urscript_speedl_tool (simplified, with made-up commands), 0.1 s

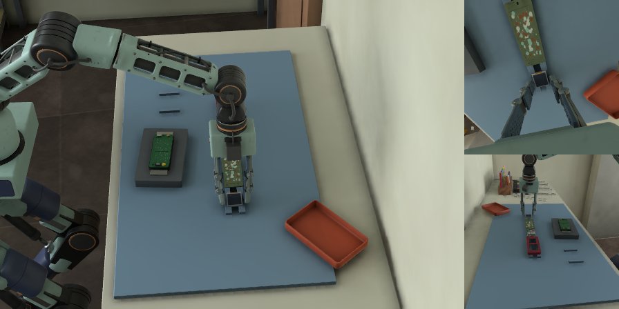R -22 1272 1181, 1 99 -14, 100 0 7, 41. Camera 1319, -2 70 72, 100 2 0

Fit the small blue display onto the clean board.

speedl(in_tool([0.001, -0.001, 0.007, 0.00, 0.00, 0.00]), a=5)
rq_move(179)
